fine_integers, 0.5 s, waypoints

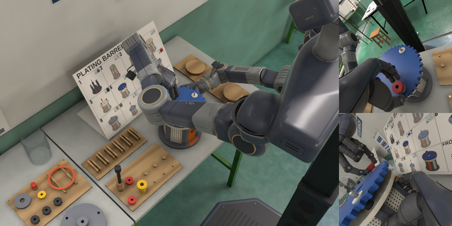R 457 -34 85, -39 91 -14, 92 39 0, 86, tips 15 -7 124, 21 94 126, 4 95 126, -13 94 121, -28 91 108. L 498 42 180, 1 1 -100, 95 31 1, 35, tips 15 -22 124, 24 -71 125, 6 -72 126, -10 -40 64, -22 -39 56. Base. Camera -102 819 1331, 37 -50 -78, -79 -61 2
45654,-3432,8488,-9871,-14930,-8580,8647,1507,-696,12432,2063,9446,12556,416,9455,12592,-1279,9440,12145,-2805,9148,10836,49827,4180,17951,-18423,-25443,-155,3492,1502,-2180,12439,2356,-7130,12534,611,-7213,12574,-977,-3998,6425,-2182,-3921,5611,0,0,0

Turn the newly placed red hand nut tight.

45626,-3467,8476,-9867,-14934,-8536,7177,1594,2130,12741,1984,7571,12636,413,8652,12504,-1276,8936,12236,-2801,9176,10891,49828,4312,17987,-3887,-31162,35,3535,1551,-2103,12436,2356,-7111,12531,610,-7221,12571,-977,-3998,6625,-2097,-3911,5975,44,-31,-2
